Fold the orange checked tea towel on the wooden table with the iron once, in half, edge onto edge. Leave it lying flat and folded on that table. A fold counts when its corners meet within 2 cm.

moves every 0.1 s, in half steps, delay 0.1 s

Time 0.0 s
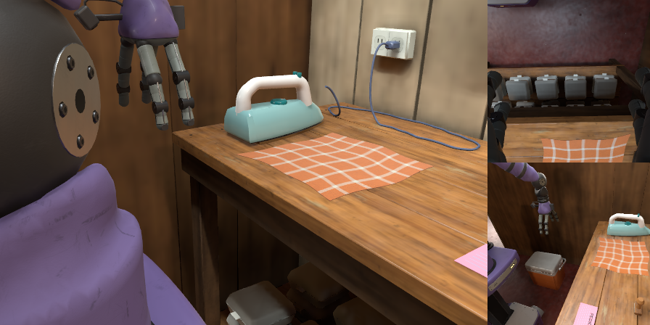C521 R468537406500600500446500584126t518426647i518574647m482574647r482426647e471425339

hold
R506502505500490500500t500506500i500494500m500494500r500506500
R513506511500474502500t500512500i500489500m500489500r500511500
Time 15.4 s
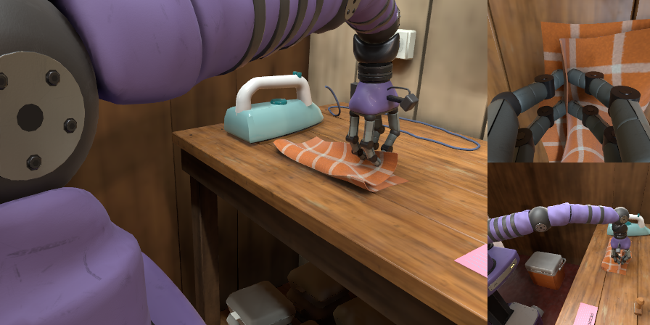C521 R563572454509599506417511446000t519491646i518507647m482506646r482492647e519497377

R514472505503500494500t500482501i500521500m500521501r500481500
R510458499t500492500i500512500m500512500r500489500
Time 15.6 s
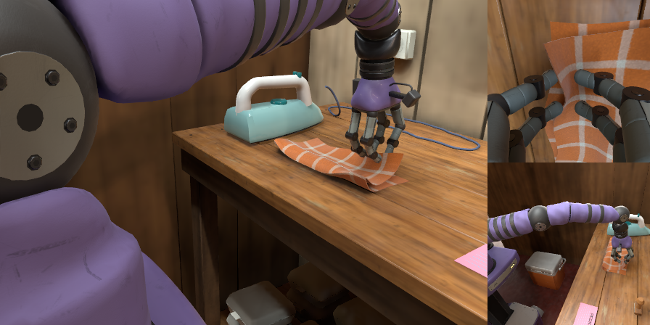C521 R564570454511599507417513446022t519479647i518517646m482518646r482482646e519496377

R507448493t500499500i500504500m500504500r500497500
R505464492
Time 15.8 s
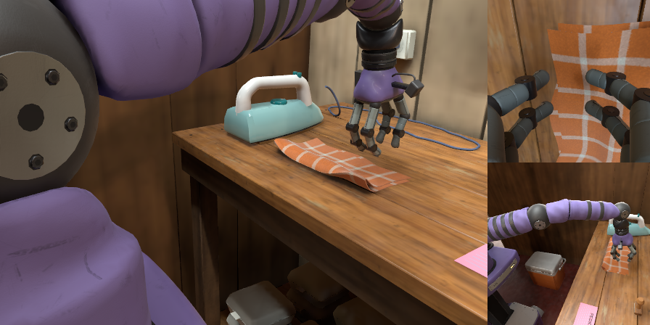C521 R565565454512599508417514446035t519474647i518525646m482525646r482475646e519494377

Rt500501500m500499500
hold
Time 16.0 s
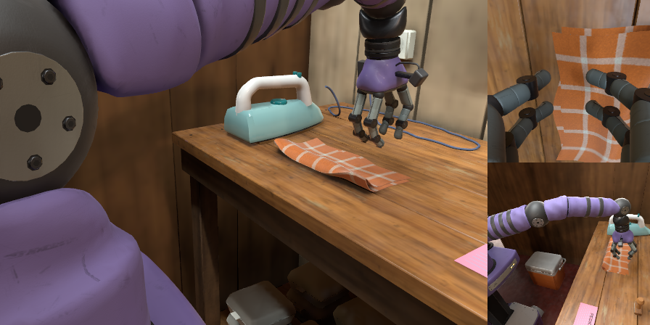C521 R566562454512599508417514446034t519475647i518525646m482525647r482475646e519491376

hold
R501470488498500504500t500497500i500503500m500502500r500497500
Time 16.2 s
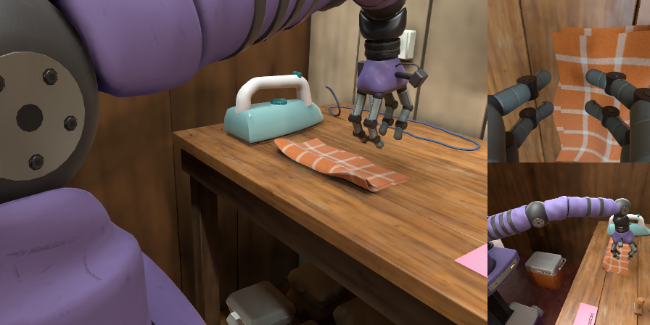C521 R566562454512599508417514446033t519475647i518525646m482525646r482475646e519491376

R507438475495500508500t500491500i500508500m500508500r500492500
R508416459495500510500t500486500i500514500m500514500r500486500
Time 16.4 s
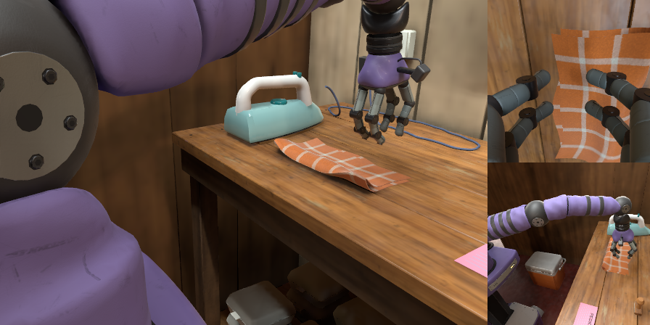C521 R566558452510599506417512446036t519474647i518526646m482526647r482474646e520490375

R507410448493500511500t500484500i500517500m500517500r500483500
R507416448493500511500t500483500i500518500m500518500r500481500
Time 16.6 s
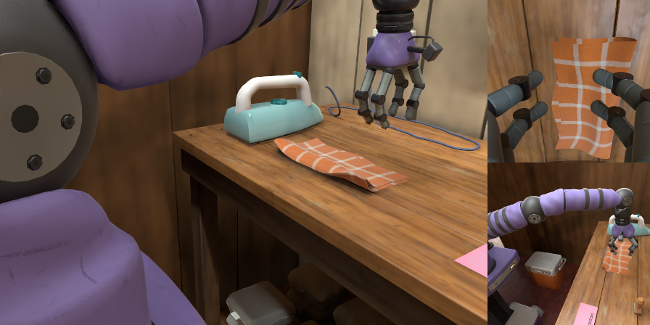C521 R567549447507600504417508445054t519465647i518534647m482534647r482466647e521485373

R504432458495500510500t500483500i500519500m500519500r500481500
R500460476495500506500t500482500i500518500m500519500r500482500
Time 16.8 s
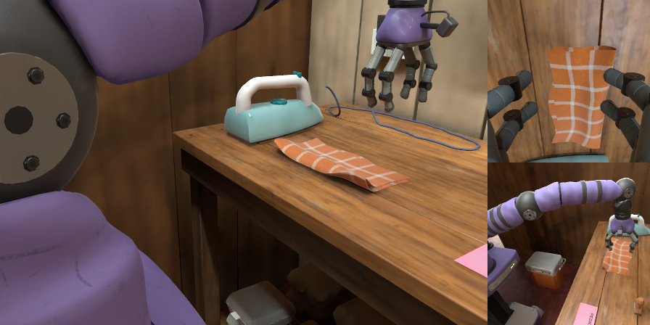C521 R568540442503600502416503445075t519454647i518545647m482545647r482455647e522480370

Ri500513500
hold
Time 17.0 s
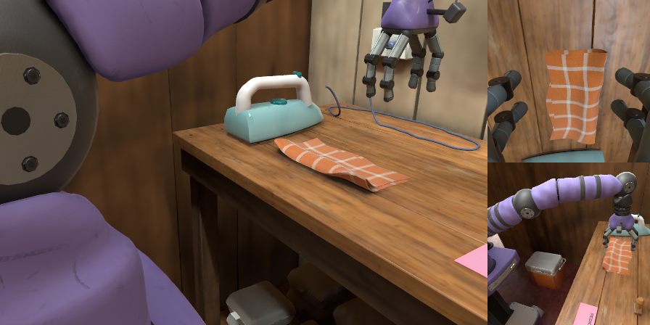C521 R567536440501600501416501445098t519443647i518556647m482557647r482444647e523477368

hold
hold
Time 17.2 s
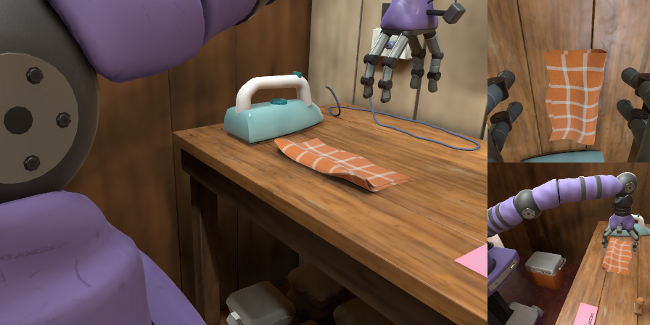C521 R567537440501600500416501445105t519439647i518560647m482560647r482440647e523478369

Rr500499500
hold
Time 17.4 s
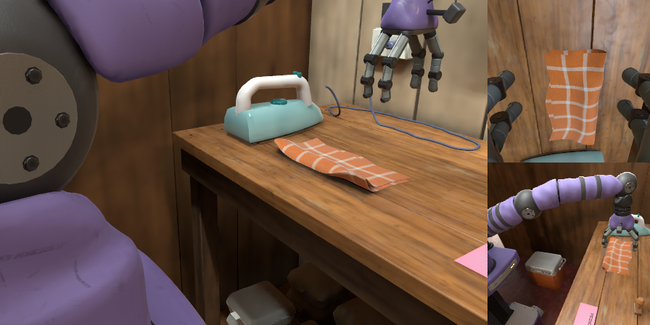C521 R567537440501600500416501445106t519439647i518561647m482561647r482440647e523478369

hold
hold
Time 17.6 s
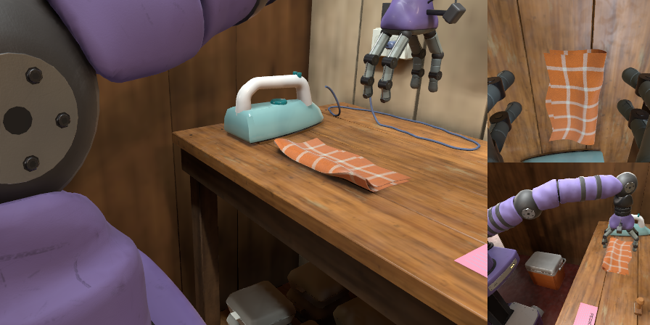C521 R567537440501600500416501445106t519439647i518561647m482561647r482439647e523478369

hold
hold
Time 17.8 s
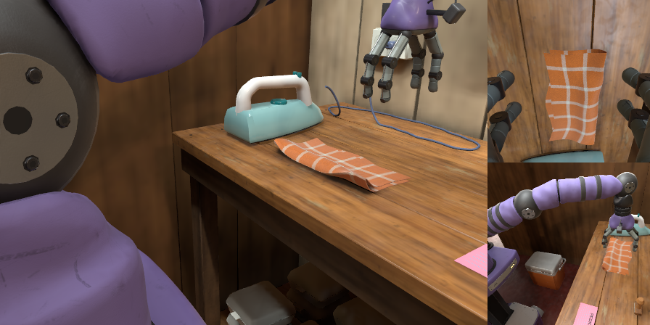C521 R567537440501600500416501445106t519439647i518561647m482561647r482439647e523478369

hold
hold
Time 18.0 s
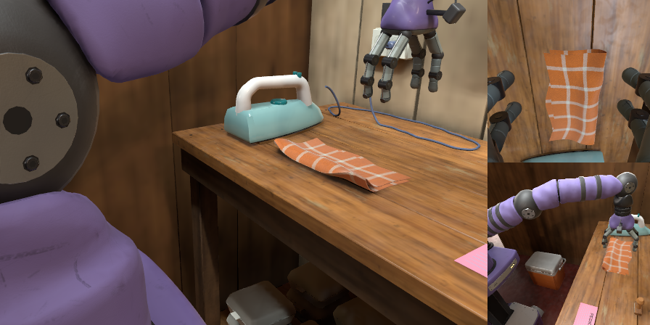C521 R567537440501600500416501445106t519439647i518561647m482561647r482439647e523478369

done
